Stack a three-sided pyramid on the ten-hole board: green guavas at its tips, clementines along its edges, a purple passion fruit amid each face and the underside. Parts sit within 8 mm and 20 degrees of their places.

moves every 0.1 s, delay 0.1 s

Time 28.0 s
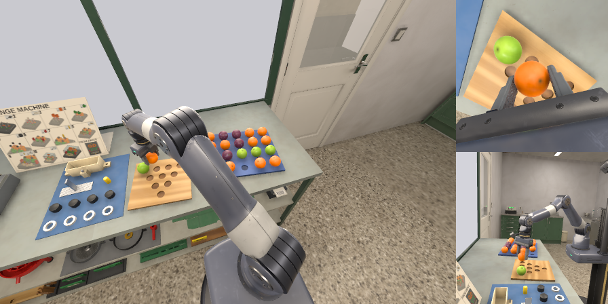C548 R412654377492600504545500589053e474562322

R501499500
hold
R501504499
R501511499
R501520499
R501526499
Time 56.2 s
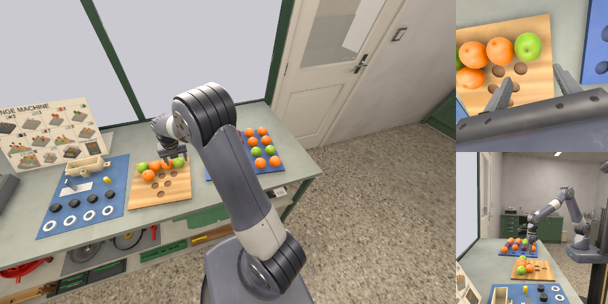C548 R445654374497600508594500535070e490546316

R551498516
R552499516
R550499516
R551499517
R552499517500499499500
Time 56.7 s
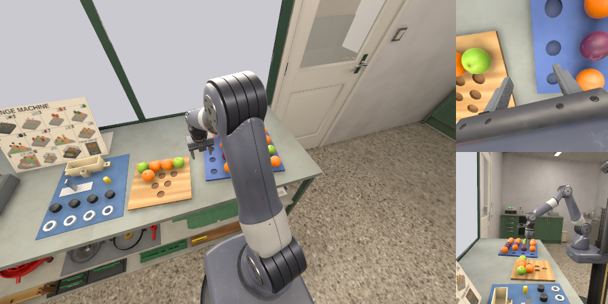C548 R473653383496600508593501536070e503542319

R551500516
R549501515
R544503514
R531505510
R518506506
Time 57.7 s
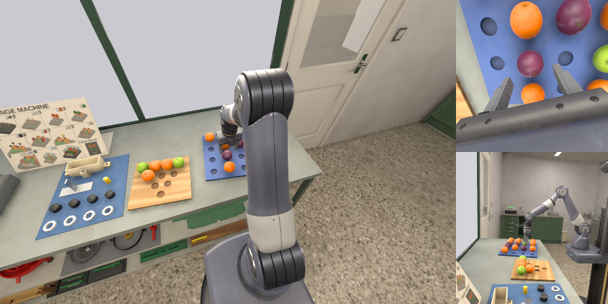C548 R501656393497600508593500537070e516542325

R500501499500500500496
R499508499
R499517499500500500496
R499525500
R498528501500500500496
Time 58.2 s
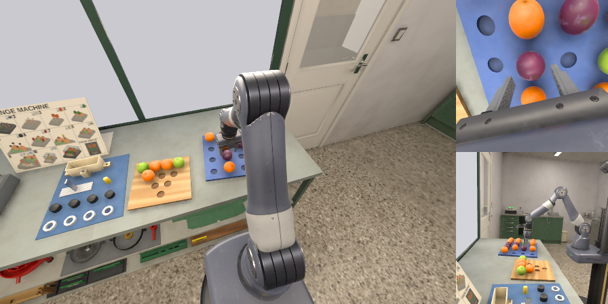C548 R500661393497600508593500537064e516544327

R499523501
R500514501500500500496
R500506500
R500501499500500500496
hold
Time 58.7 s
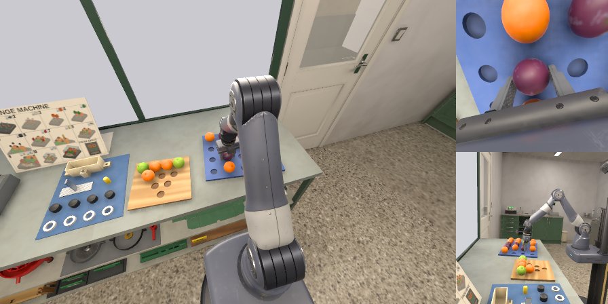C548 R500670393497600508593500537056e514549333

hold
R501499499500500500496
hold
R501499499500500500506
hold
R500498500
R500492500500500500506
R500485499
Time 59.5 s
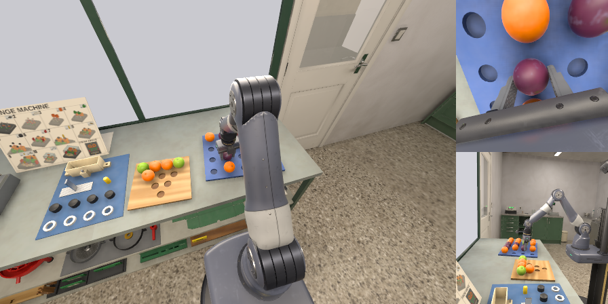C548 R500670393497600507593500537053e514549333

R496473497500499500500
R489465494500498500500
R475468489500496500500
R463476485499495500500
R455484483499494499500
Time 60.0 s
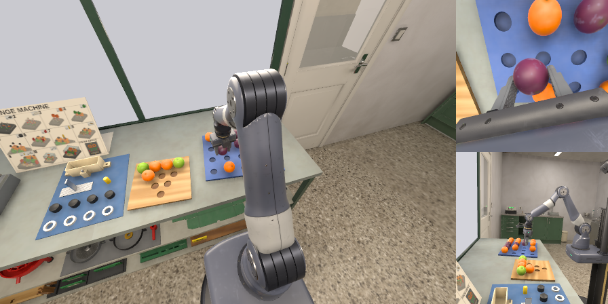C548 R491655390497600507591500541053e513543324

R453492482498493499500
R452496481498493500500
R452497480499494500500
R452498481499494500500
R453498481498493500500
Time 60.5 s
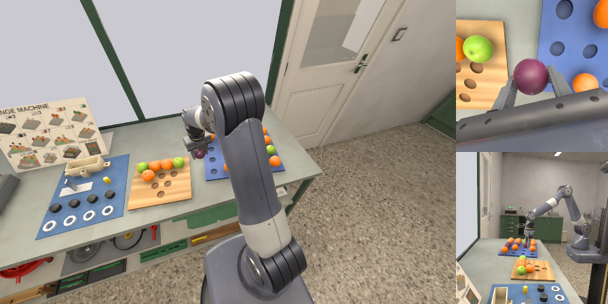C548 R465651380498600505586499552053e502542319

R453498481498493500500
R454498481499494500500
R452499481499494500500
R453499481499493500500
R456501482499494500500
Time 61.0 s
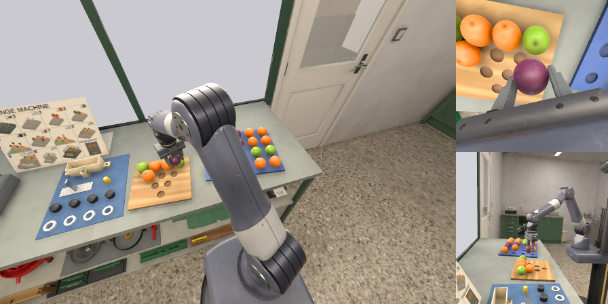C548 R439651370499600502578499562053e489546316

R460502484499495500500
R472504489499496500500
R485505493499497500500
R495503497
R499500499
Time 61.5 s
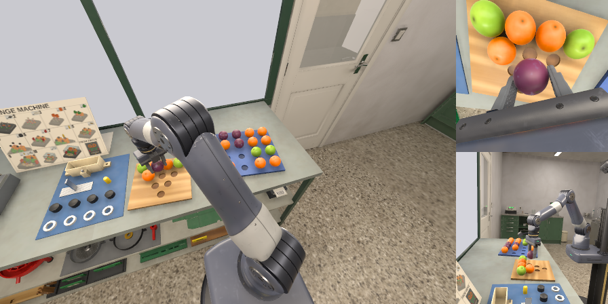C548 R423653364500600500573500568053e479553315

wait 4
R502499500
hold
hold
hold
R501507500
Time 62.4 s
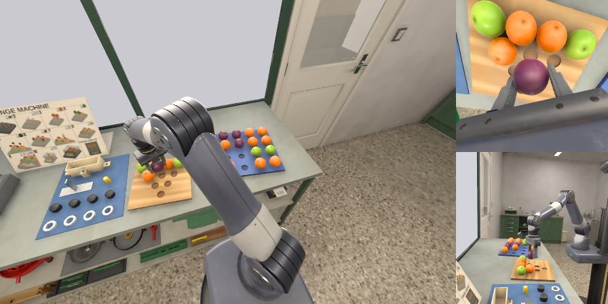C548 R423654364500600500573500568053e479553315

R501517500
R501525500
R501527500
R501523500
R501515500
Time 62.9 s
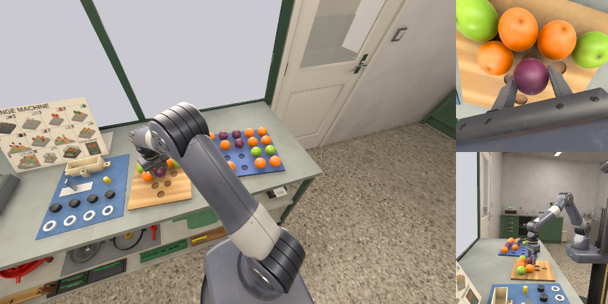C548 R423665364500600500573500568053e476557318

R501508500
R501503499501500500510
R501501499501500500509
hold
hold
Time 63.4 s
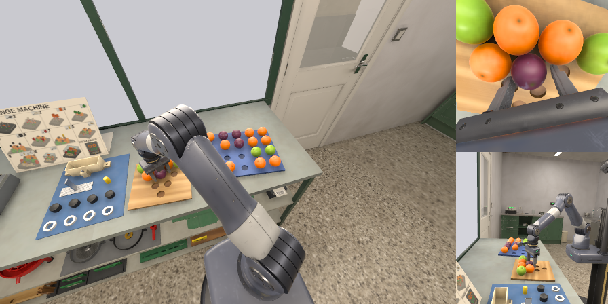C548 R422669364500600501573499568062e474560319

hold
hold
R501492500
R502484500
R507475500500501501500
R516470500500501501508
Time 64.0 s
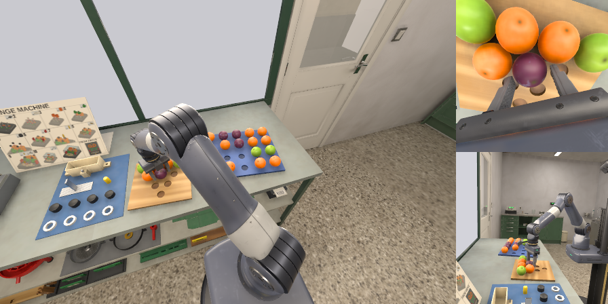C548 R423666364500600501573499568062e475558318

R530473502500502501500
R543481504501504500500
R549489505501505500500
R551494506501505501500
R552497506501504501500
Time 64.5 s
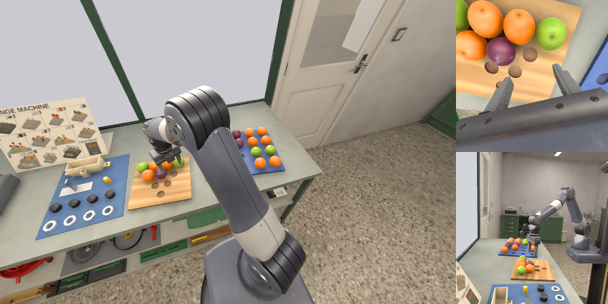C548 R440654366499600502577500564070e488546315

R551498505501504501500
R552499505501504500500
R552499506502504500500
R552499506502505501500
R552499505501505501500
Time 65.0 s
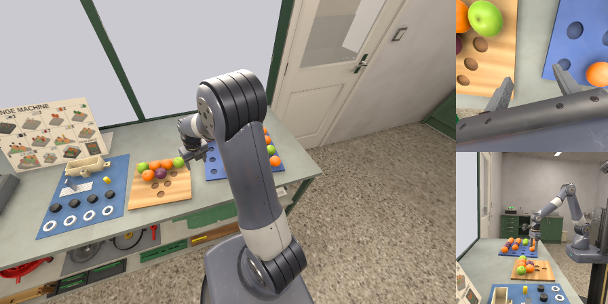C548 R471654370497600505582500557070e506537312

R551499505501504500500
R551500505501504500500
R548502505501505500500
R543504505501504500500
R530506503501503500500
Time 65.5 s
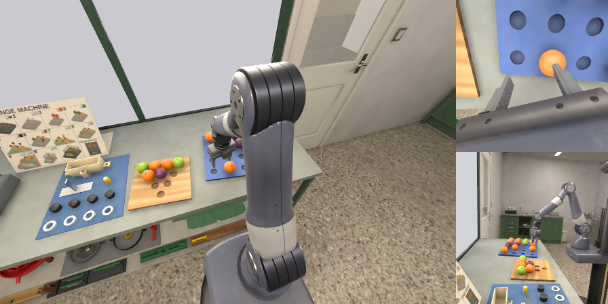C548 R495654372495600506586501550070e516535312

R518506501
R508503501
R502501500
hold
hold
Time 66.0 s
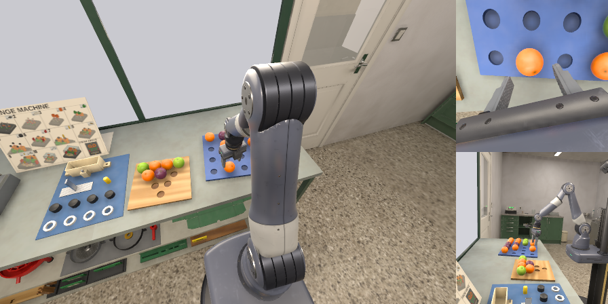C548 R504656373495600507588501548070e519535313

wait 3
R500500500
hold
hold
R500499499
hold
R500504500500500500496
